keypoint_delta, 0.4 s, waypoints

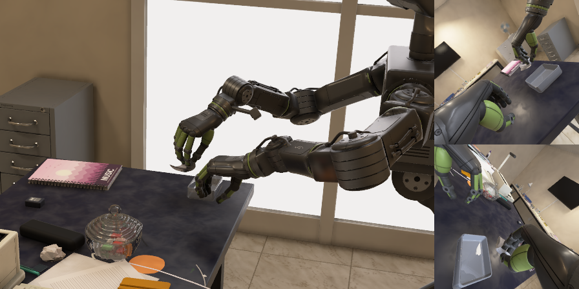R -41 682 1715, -25 96 -8, -73 -24 -64, 1, tips 15 40 123, 21 55 125, 4 56 125, -12 52 122, -27 54 109. L 21 692 1537, -33 93 17, 82 37 -43, 19, tips 15 -30 124, 21 -64 125, 4 -64 126, -12 -64 121, -27 -66 109. Camera 756, 1 35 94, 100 -4 0

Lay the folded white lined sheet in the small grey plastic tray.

R533506489503499483516501483t500504499i500497499m500499500r500499500l500500500 L500500500503502498496499502t500501501i500499500m500500500r500500500l500500500
